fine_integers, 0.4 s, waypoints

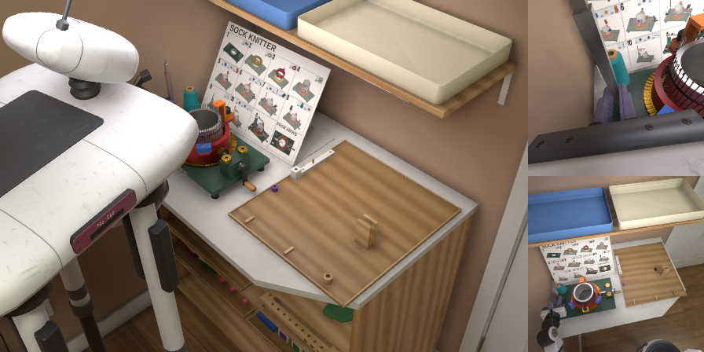R 693 310 132, 84 -22 -49, -25 -97 0, 11. Base. Camera -428 -785 1179, 62 42 -66, 55 -84 -2
69342,31032,13172,25845,-3327,15098,1113,0,0,0

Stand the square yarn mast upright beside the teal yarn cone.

69288,31117,13078,25854,-3277,14991,2613,-7,-1,0
